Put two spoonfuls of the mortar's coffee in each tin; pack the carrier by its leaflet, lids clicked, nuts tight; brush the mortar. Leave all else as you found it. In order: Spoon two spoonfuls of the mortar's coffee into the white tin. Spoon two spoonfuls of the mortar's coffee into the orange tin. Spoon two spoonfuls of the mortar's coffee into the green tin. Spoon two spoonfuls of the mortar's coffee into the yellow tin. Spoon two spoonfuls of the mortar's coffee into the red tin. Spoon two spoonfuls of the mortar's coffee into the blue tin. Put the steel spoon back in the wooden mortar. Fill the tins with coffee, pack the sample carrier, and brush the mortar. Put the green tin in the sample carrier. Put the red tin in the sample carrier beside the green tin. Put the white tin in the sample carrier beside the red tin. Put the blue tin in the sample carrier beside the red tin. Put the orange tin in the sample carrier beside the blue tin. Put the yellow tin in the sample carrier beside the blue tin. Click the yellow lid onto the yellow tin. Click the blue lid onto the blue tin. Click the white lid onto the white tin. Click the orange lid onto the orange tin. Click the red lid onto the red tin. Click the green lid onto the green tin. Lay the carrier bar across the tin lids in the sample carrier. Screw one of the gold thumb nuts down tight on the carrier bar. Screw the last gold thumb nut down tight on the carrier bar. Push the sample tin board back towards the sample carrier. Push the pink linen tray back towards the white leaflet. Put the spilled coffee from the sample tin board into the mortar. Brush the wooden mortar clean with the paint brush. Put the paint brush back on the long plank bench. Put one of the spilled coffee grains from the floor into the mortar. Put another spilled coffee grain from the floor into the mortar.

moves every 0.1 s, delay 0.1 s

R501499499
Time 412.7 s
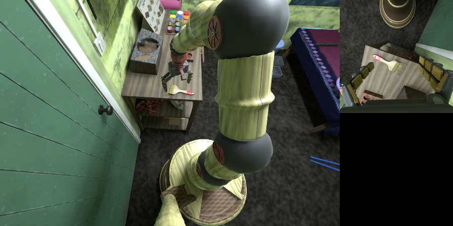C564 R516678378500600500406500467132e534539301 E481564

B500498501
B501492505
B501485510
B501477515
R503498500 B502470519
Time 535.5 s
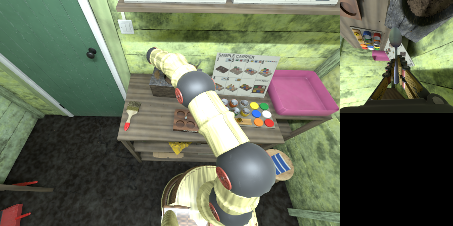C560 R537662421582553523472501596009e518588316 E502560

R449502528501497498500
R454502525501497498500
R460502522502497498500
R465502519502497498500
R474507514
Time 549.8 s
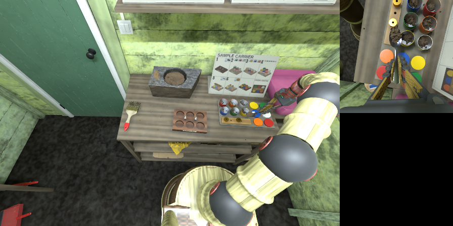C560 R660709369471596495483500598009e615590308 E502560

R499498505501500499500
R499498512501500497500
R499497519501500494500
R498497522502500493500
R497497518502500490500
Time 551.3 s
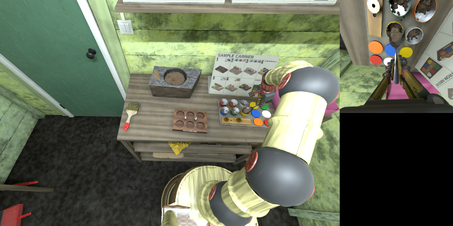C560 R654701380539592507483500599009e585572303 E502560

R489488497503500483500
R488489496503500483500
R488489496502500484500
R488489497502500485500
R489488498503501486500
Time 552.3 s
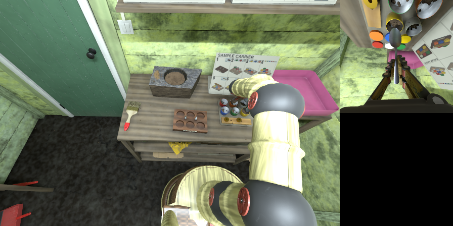C560 R644690378578561514483500599009e567577294 E502560

R498497499500500499500
hold
R500499498
hold
Re499508500
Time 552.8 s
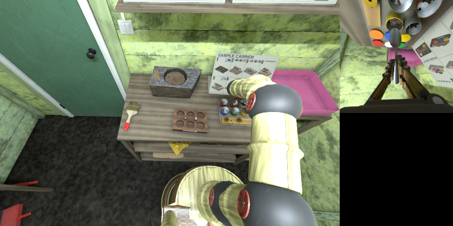C560 R643690378578561514483500599009e567577294 E502560

hold
hold
R500490499
R497481500
R486473503501499500500
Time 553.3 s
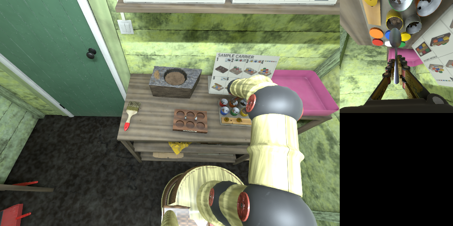C560 R643686378578561514483500598009e566576292 E502560

R472471507501498499500
R456473513500497498500
R445478518500497499500
R441481520500496499500
R441481520500496499500
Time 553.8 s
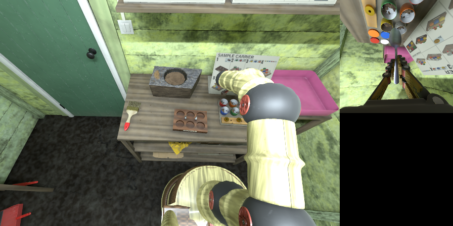C560 R620674386579559519477499597009e556570289 E502560

R442482519501496499500
R442482519501495499500
R441484519500495499500
R441486519500496499500
R441489520501496499500
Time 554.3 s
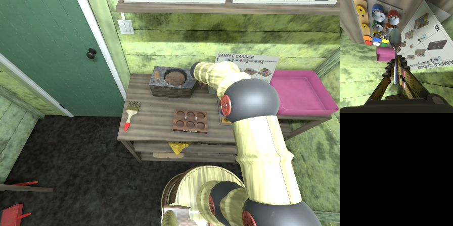C560 R591666396578556525470499595009e548568291 E502560

R441491520501495499500
R441493520500495499500
R441495519500495499500
R441498519501495499500
R441499519501495499500
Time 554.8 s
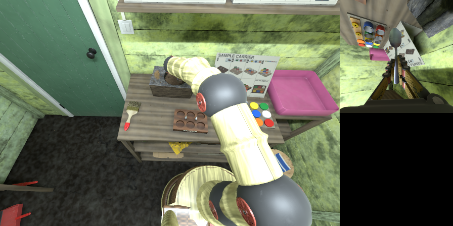C560 R555662408578554533461500592009e532573299 E502560

R440501520501495499500
R440502520501495499500
R441503520501495499500
R442503519501495499500
R449505516501495499500
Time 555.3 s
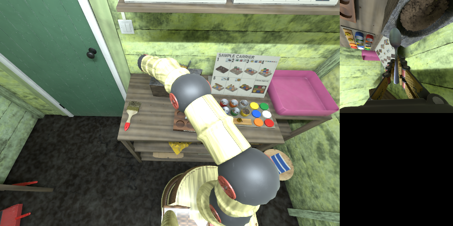C560 R522664420576552539454500589009e516583308 E502560

R459508512501495499500
R477513506
R494516502
R504515502
R506512504
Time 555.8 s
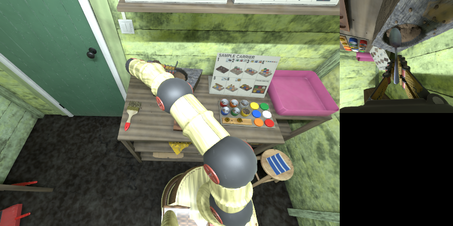C560 R511671424575550543450500587009e510590312 E502560

R506510506
R505509507
R506508507
R507507507
R508502509
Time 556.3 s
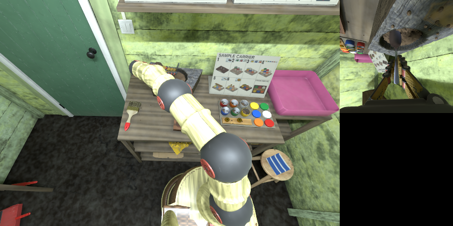C560 R514677428575551543450500587009e510595315 E502560

R508497510
R507487509
R506480508
R509477511500498502500
R514479516499496503500
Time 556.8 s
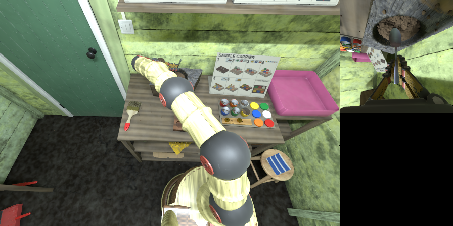C560 R518671434574551544449500586009e512594318 E502560

R520485524497494505500
R525492532496492506500
R527497535496491506500e519505516
R525498531497491506500e518506515
R513502517499493502500
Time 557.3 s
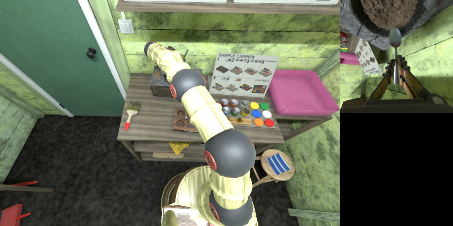C560 R530668451562562548438500579009e522591322 E502560

R501505502502496498500
R494507493
R493506491
R493504492
R494505492
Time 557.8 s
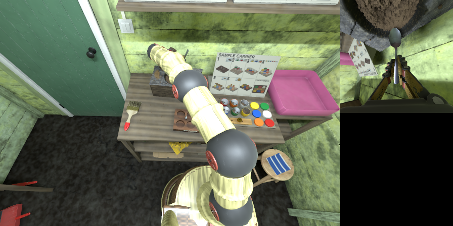C560 R528671450561560552436500576009e521592321 E502560

R494505492
R493505492
R492504492
R494505492499501501500
R501507498494501508500
